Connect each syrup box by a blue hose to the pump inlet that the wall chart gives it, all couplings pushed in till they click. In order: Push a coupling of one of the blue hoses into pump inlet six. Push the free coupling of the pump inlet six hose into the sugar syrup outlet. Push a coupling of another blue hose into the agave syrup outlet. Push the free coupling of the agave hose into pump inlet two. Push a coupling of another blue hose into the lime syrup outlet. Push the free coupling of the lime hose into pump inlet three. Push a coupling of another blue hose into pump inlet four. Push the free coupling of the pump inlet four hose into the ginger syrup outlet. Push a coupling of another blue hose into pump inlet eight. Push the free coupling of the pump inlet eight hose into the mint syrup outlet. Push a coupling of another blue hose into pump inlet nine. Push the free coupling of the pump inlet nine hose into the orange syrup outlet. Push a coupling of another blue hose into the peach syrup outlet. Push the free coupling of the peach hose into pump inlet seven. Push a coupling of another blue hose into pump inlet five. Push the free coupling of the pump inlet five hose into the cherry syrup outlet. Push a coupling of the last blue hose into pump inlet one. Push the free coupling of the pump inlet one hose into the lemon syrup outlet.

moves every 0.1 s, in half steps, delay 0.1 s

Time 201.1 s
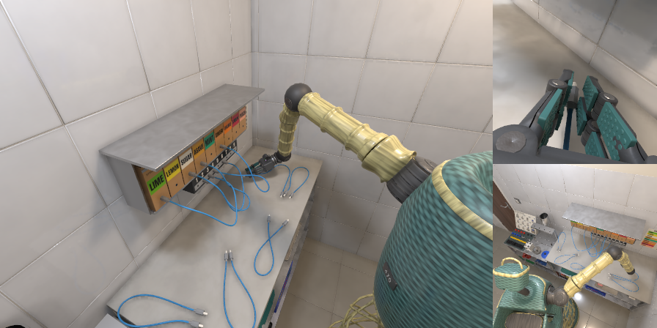C535 R501702527409538486485501599016e554565475

R486410463501542498500
R488404459502540501500
R485396456502540501500e504420453
R481398460500540500500e487428437
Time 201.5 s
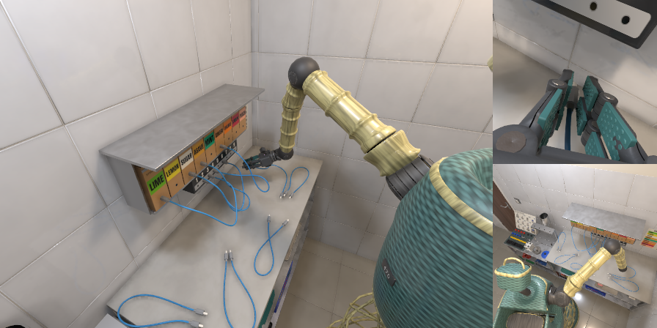C535 R498682521409539516518500598016e554540461

R471414471500536500500e451456420
R465440486502530501500e430490422
R464472501499520502500e440518453
R474498514499512502500e460530486
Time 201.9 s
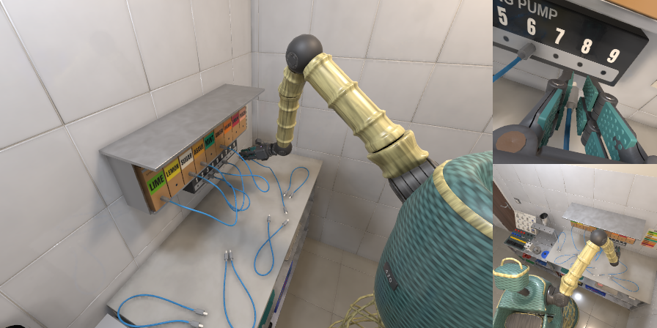C535 R493663514416539538541499591016e542530440

R489510524e483526508
Re495516511
hold
hold
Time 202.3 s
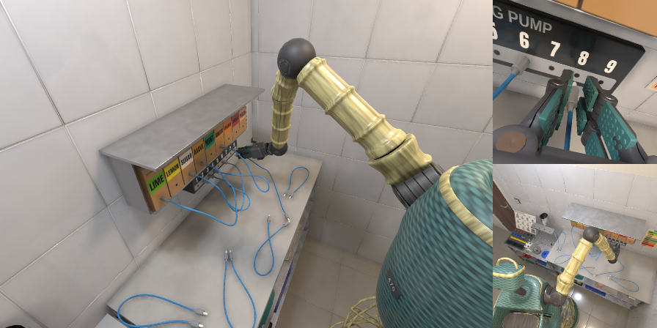C535 R491665518417538541545501589016e540533441

hold
R490484478e488506492
R484482477e479514488
R483486484e476520489
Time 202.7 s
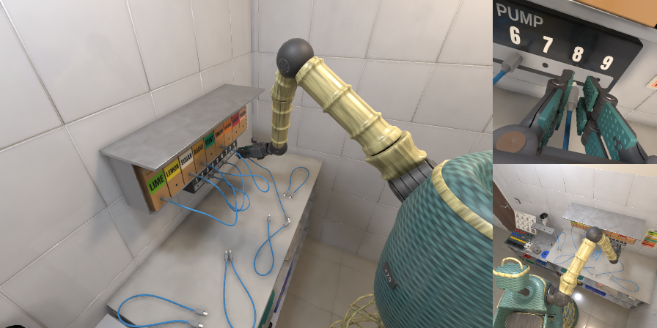C535 R490664518417538541544501590016e537531435

R486492492e479524497
R488498501e488524508
R491504511
R489510524
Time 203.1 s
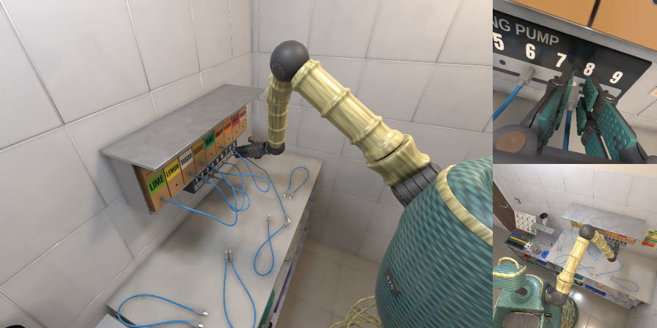C535 R486660514417538541544499590016e533534433

R489512524
R490502507
hold
hold
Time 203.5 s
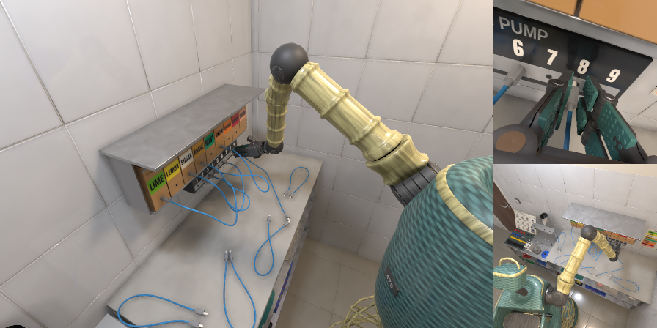C535 R486663518417539540544501590016e533534434

hold
hold
R492502507
R490504508498498504500
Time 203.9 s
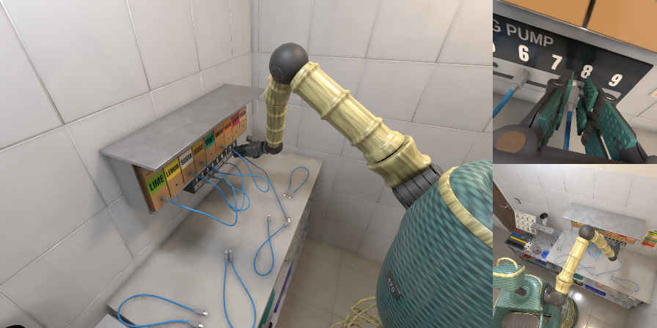C535 R485661517418539541545500589016e533535434

R487500505
hold
hold
R496494489
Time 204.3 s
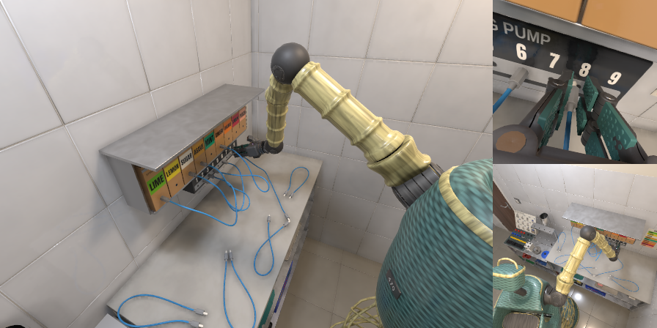C535 R485662517417539540544501590016e534535435

R507490481
R513498486
R513504501
R503506508
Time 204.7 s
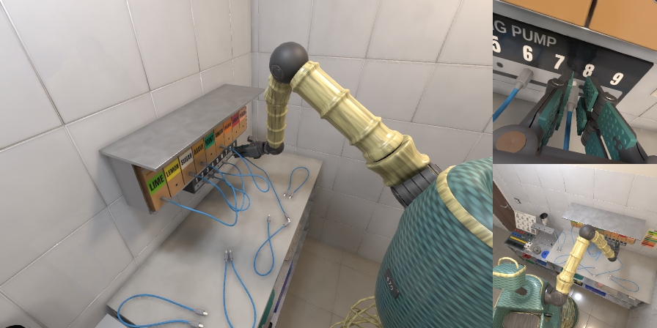C535 R486661515417538540544501590016e533534433

R495504506e503502508
R488500503
R488496503
R493496501
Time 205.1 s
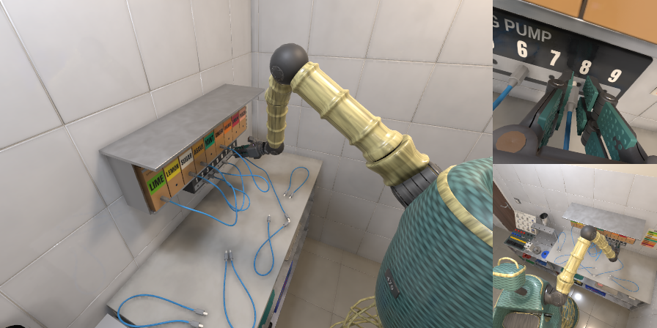C535 R485663517417538540544501590016e534535435

hold
hold
R501494489
R507490479
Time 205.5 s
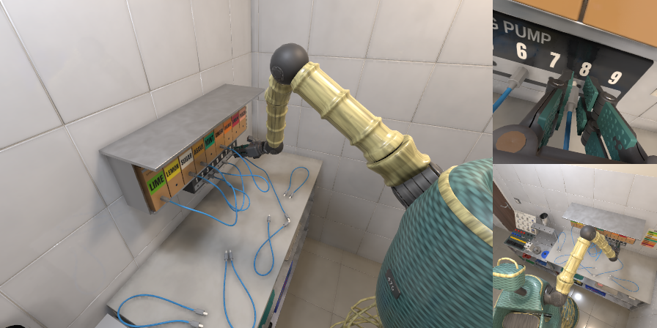C535 R485662517417538540544501590016e533535434

R510498487
R510508502502502501500
R504510511
R494504508500500500500
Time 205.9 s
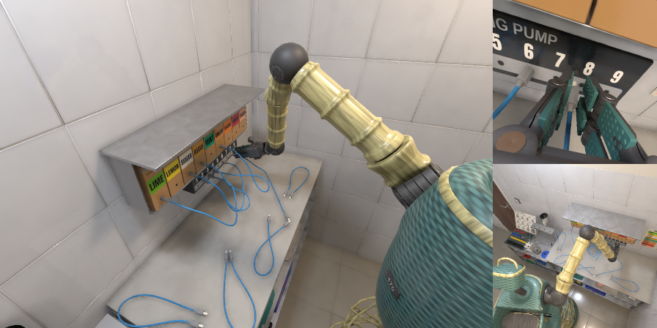C535 R487663516417537541545501589016e533536434

R487498505e505498504
R488496503
R493496501
hold
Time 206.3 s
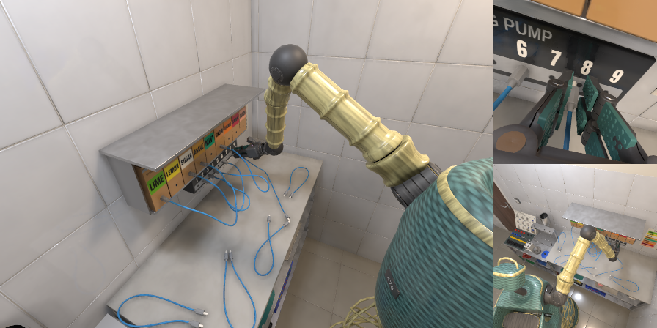C535 R485663517417538541545501590016e533536435

hold
R501494489
R507490479
R511490490
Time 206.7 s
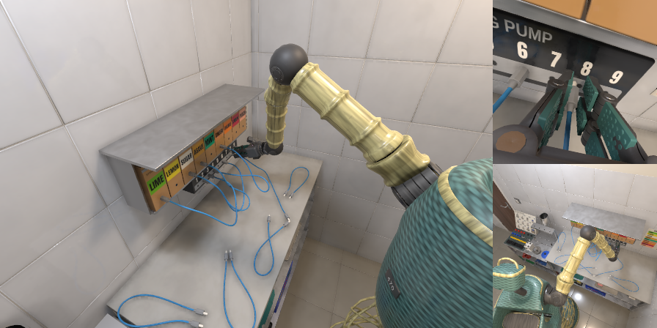C535 R485662516417538541544501590016e533534433

R511492505
R504498511498500499500
R495500506
R487500505
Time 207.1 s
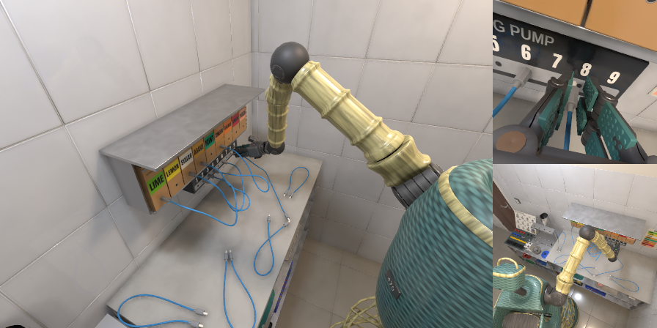C535 R486661516417538541545501589016e534534434

R486498502
R493498501
hold
R495498502
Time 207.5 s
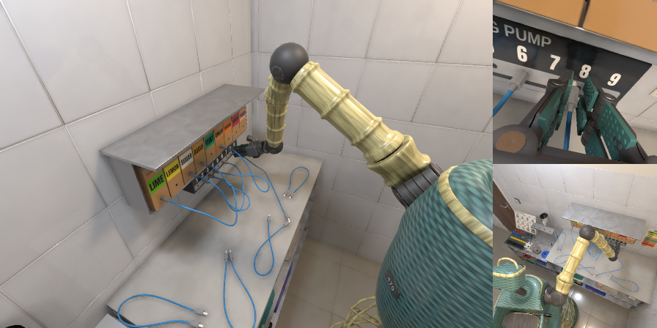C535 R485661517417539541545501589016e533534434

hold
R496498500
R501494489e503494499
R507490479e505488494
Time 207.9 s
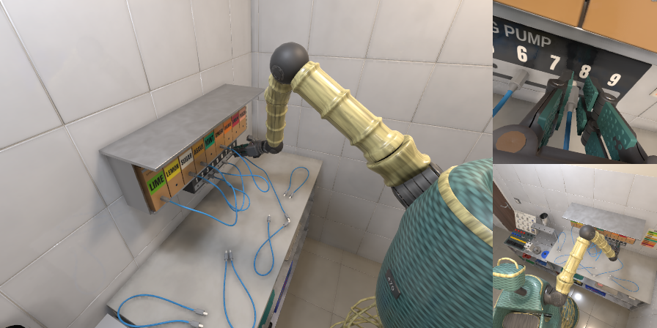C535 R485661517417539541545501589016e533534433

R512500492502500501500e503498503
R513508510
R504510515
R496506509
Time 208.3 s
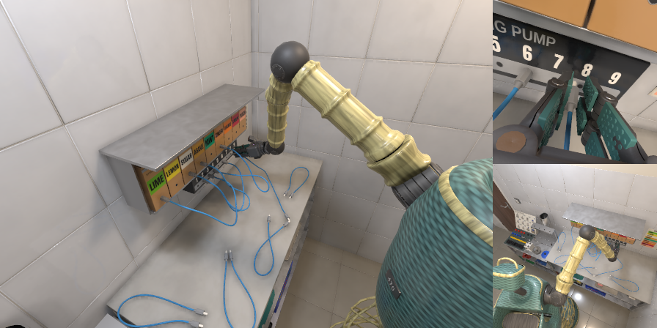C535 R487662516417538541545501589016e534534435

R489500504
R488496501
R491496500
hold
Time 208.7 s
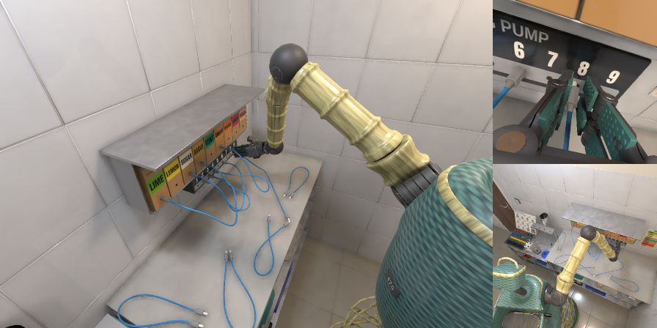C535 R485662518417538541545501589016e533535435

hold
R501492489
R506490478
R508496482
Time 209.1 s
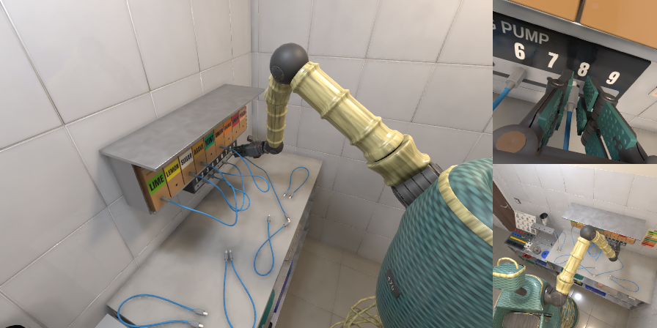C535 R485661516417538541545501590016e533534433

R507504494
R500506504
R493504506
R489500504e504500506
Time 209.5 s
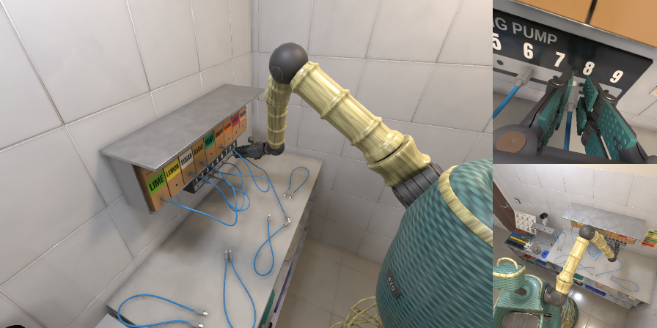C535 R486662516417538541545501590016e532535434

R488496503e504500506
Re501502503
R495496502
hold
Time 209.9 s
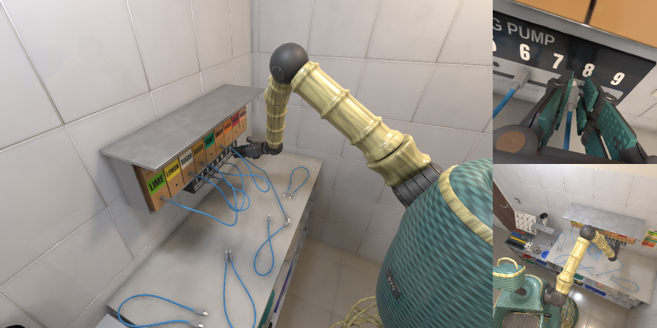C535 R485662516417538541545501589016e533535434

hold
R509494484
R522488471
R521490474
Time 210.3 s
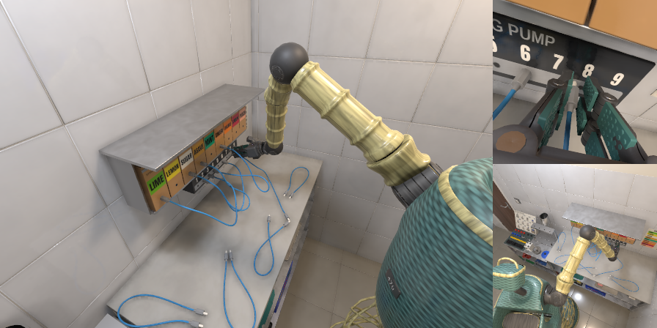C535 R486661514417538541545501589016e533533432

hold
hold
hold
hold
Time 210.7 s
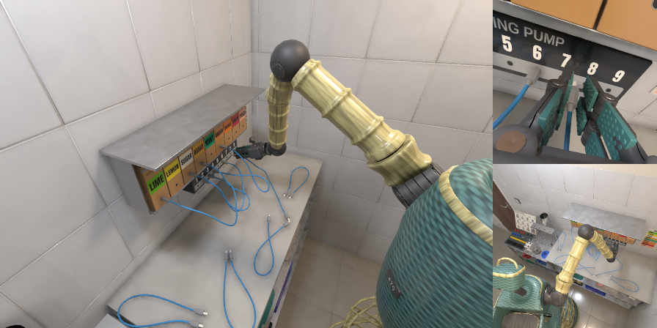C535 R488661512417538541545501589016e533532432

hold
R502496496
R503494495
R501492494
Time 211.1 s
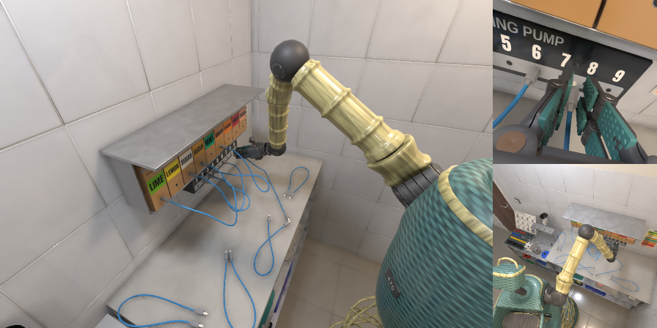C535 R488660512417538541545501589016e533532432

hold
hold
hold
hold
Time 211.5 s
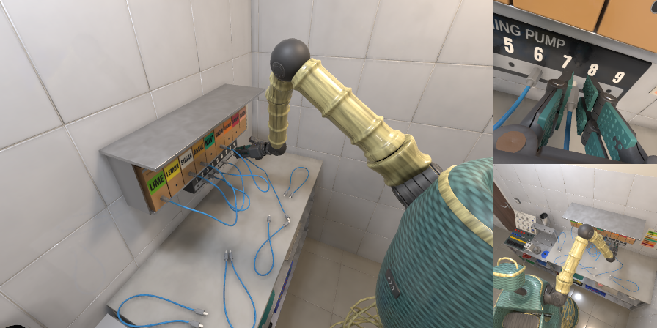C535 R488660511417538541545501589016e533531431

R504506511498502499500
R508514521499506497500
R511518525499506497500e501512516
R510518522497506497500
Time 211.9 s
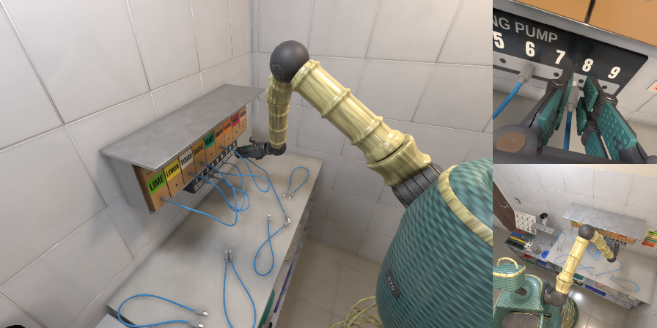C535 R489662515419539543547501588016e533533433

R507510514
hold
hold
hold
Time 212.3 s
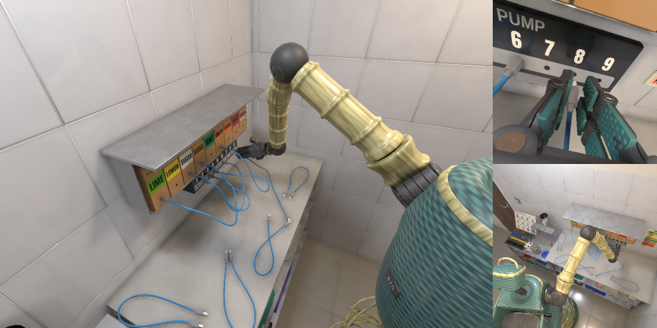C535 R490664517420540544549501587016e533534434

hold
R492498503
R482498505
R480498504
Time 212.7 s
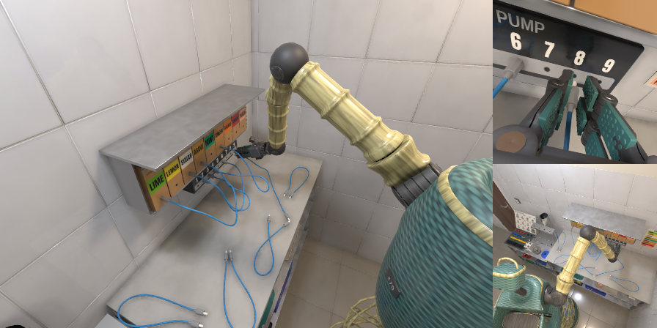C535 R488663518420540544548501587016e533535434

R485498504
R487498505
R487498505
R492498503e501500503
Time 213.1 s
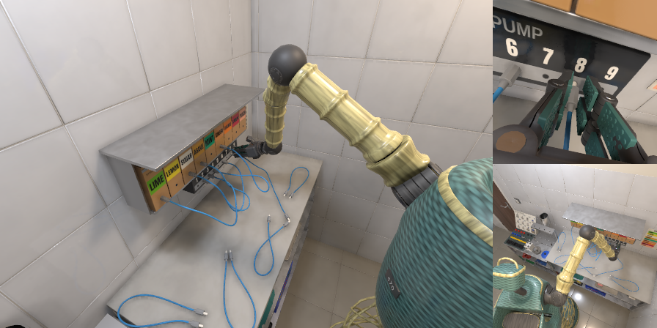C535 R485664519420541544548501587016e532536434

Re504498502
R497498501
hold
R495498502
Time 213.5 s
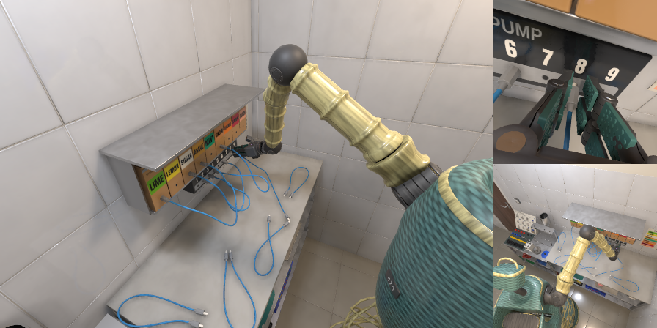C535 R485664519420541544548501587016e532535434

R486498507502502501500
R474498512
R469498514
R469498514e497508507
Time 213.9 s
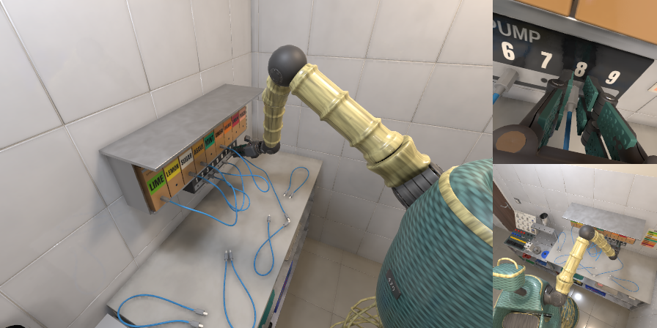C535 R483663520421542544549501587016e532536433

R468500516
R467500518
hold
R474500512
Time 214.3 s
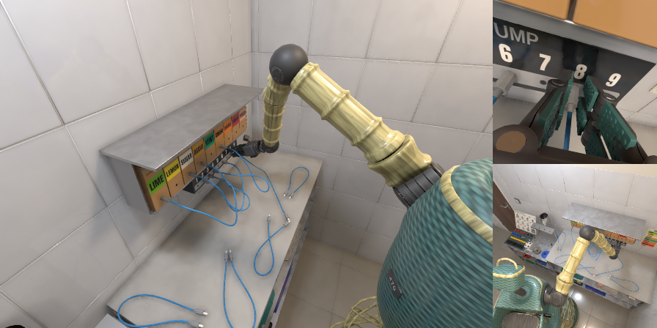C535 R482663520421543544549501587016e532536434

R483500508
R494500504
R498498499
R502498496
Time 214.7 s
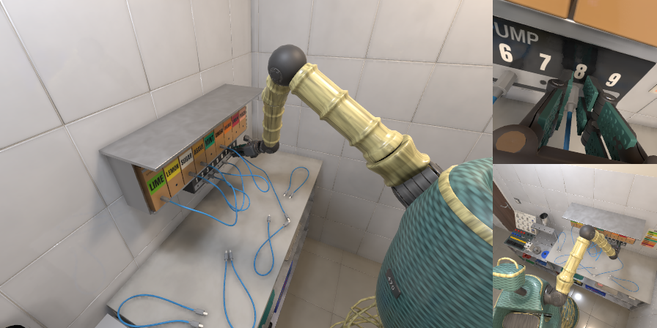C535 R482664520420541544549501587016e531536433

R502498496
hold
R503498497
hold
R503498497501500503526
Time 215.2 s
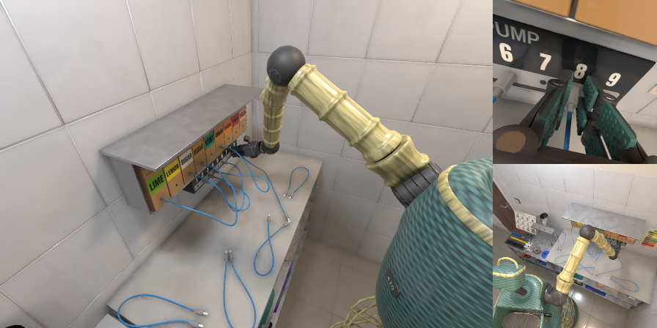C535 R482664520420541544549501587016e531536434

hold
hold
R499498497
R499498497
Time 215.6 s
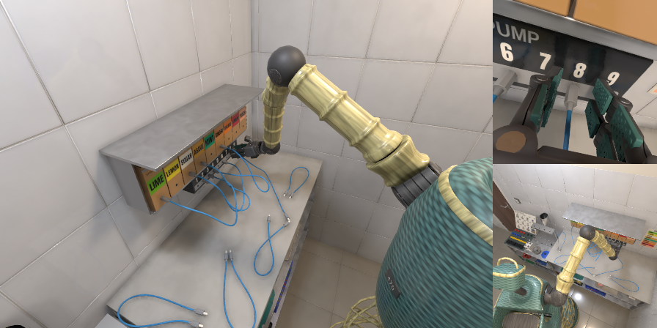C535 R483663520420540544549501587042e531536434

R510494493
R526488488e512484497
R543480478e520474496
R555478472496502500500e525466494
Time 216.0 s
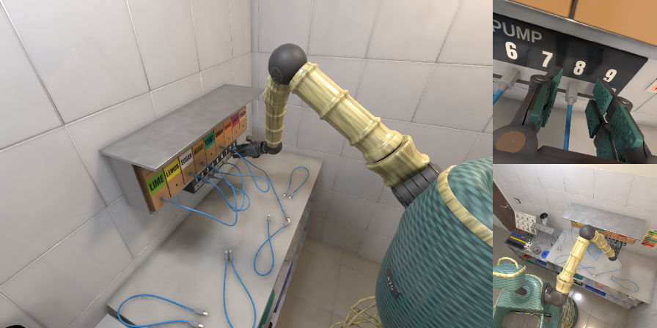C535 R488661518420540545549501587043e534533433

R555490477477516498500e542452504
R553506485455530497500
R552518487444540496500
R552526487443544496500e579452530
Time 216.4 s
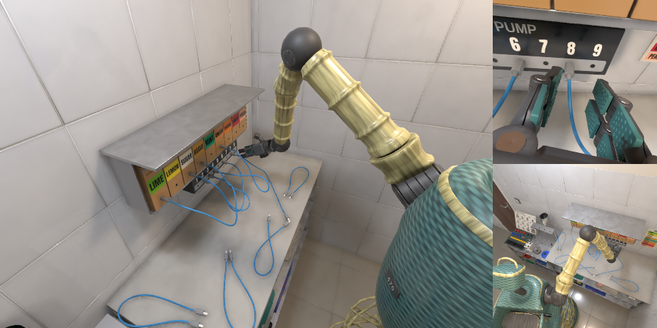C535 R498661514427551546562519576043e541525434

R548530487444548492500e583458536
R547534484445550490500e577468538
R547534484448552489500e566478535
R546536481450554488500
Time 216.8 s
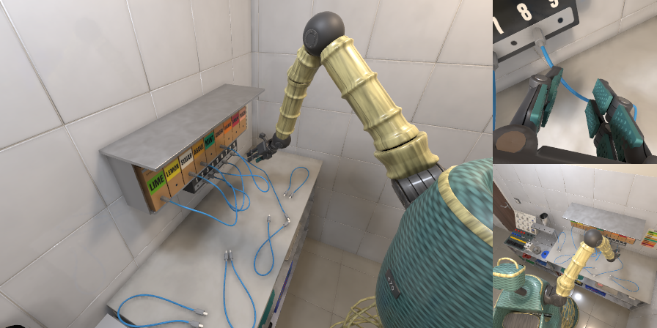C535 R510670511450576542586540530042e561516443

R546536481453556487500
R545534479456558486500
R544532476457560484500
R545532474459562483500
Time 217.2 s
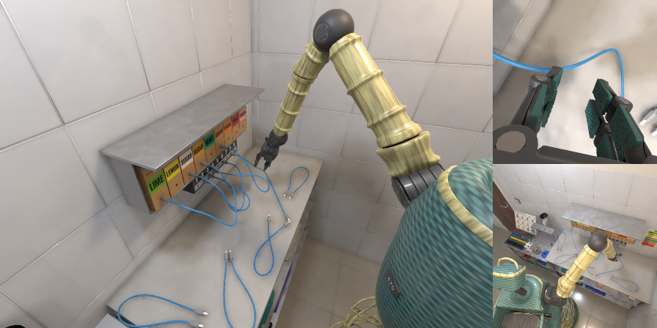C535 R520678506474592530591533477043e567516448

R543530474463564481500
R539530472465564480500
R538528469467564480500
R538526469470566480500e459528499
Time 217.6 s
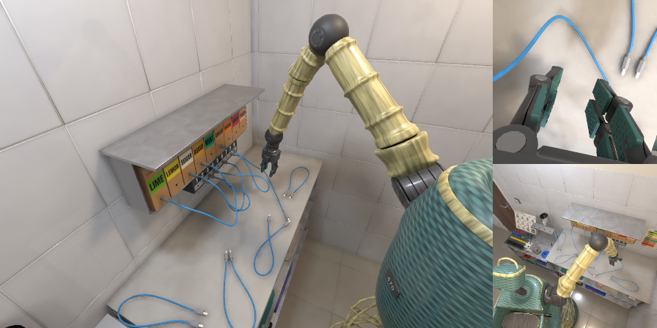C535 R529684500498599510571509430043e563520449

R537524468472566479500e453532496
R531524466473566477500e458536500
R527522466473566477500e460540506
R527522466473566477500
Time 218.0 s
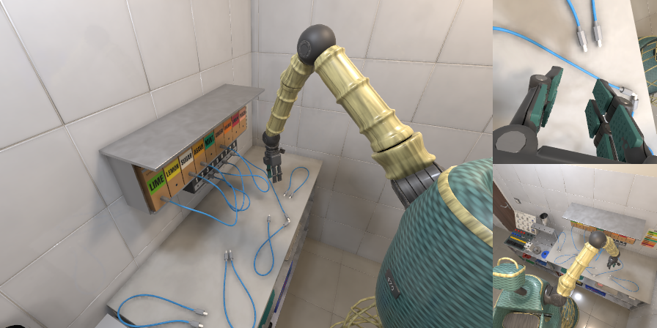C535 R536689493513598486528482406043e554527449

R525522465474566475500
R523522464473564472500
R519520464474562470500
R514520465475562469500
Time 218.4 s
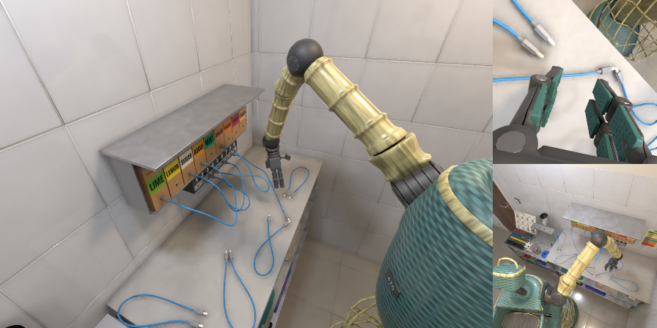C535 R541694485519589459475464410043e547537453

R512520464472560465500e469566523
R513520466469558462500e469572523
R510522469469552457500
R510522469469548453500
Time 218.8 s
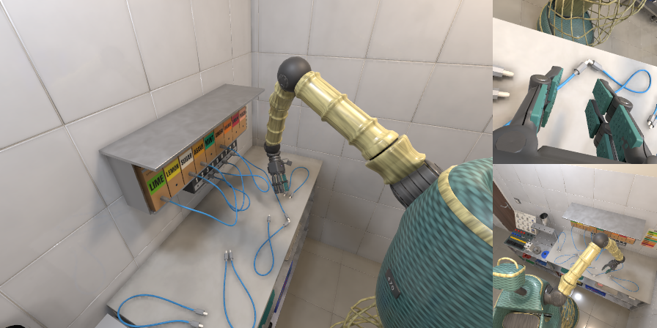C535 R543699478519571432430461440043e540553458

R510522469470542446500
R508522468471534443500
R506522472476526447500
R505522474481520456500e469578497
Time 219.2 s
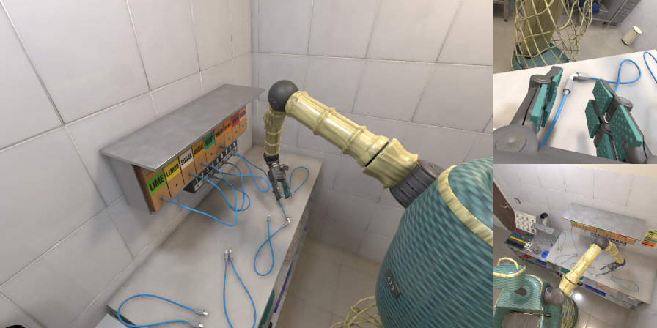C535 R545704472523547414406486468043e533572460

R506518478488512468500
R506514483493506481500
R503506488497504492500
R503502495499502497500
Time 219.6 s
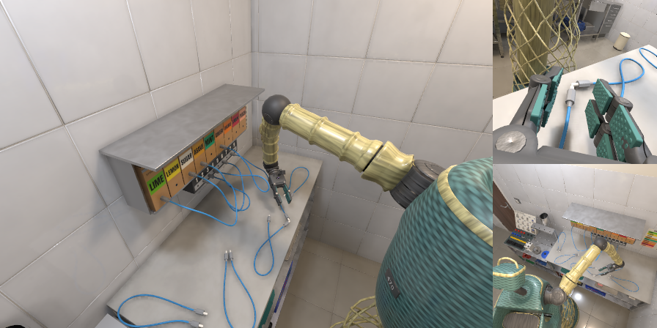C535 R546707468524537410403500474043e529581460

hold
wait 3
R500498500
hold
hold
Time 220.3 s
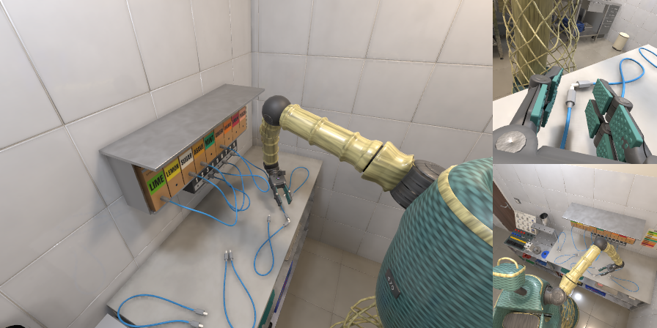C535 R546707468524537410403500474043e529582460

hold
R500514485500498500487
R502530472
R503540464502496501500
R506542463502496501500
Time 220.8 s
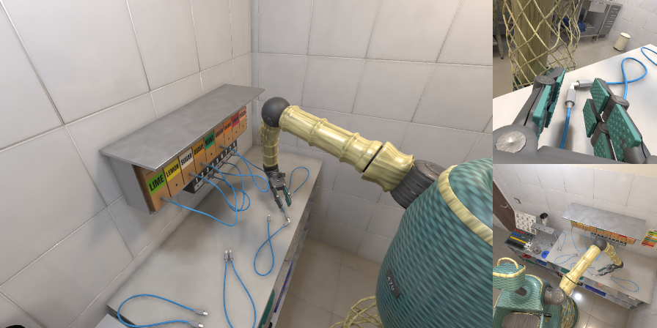C535 R546711465525537410404500473030e528585459

R505532469
R506522478
R505512489
hold
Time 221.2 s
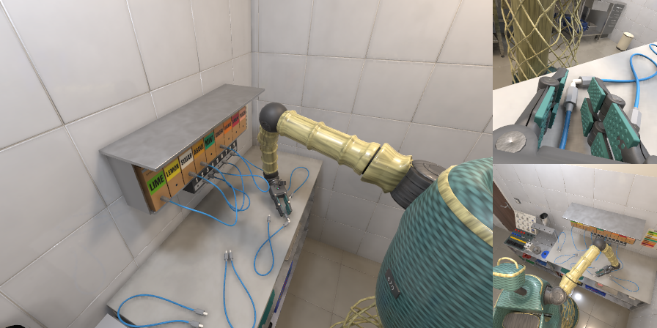C535 R547718459526537411404500472030e527588458

hold
R501502498500500500470
hold
hold
